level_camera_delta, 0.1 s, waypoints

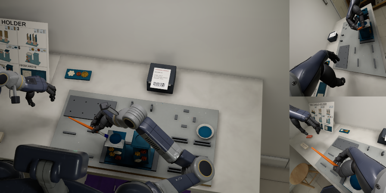R -216 1429 880, -65 71 -27, -13 24 96, 3, tips 17 37 124, 24 56 127, 6 54 124, -10 42 57, -20 38 53. L -426 1399 992, 0 100 1, -91 0 -42, 60, tips 14 -9 124, 24 -84 125, 6 -84 125, -10 -40 66, -21 -39 60. Base. Camera 1621, -1 81 58, 100 2 0

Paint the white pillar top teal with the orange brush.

R545495490499502500497t505541476i494478490m499483490r501500500l501500500 L500500500500500500499t500500500i501501500r500499499l500500500 B500500500
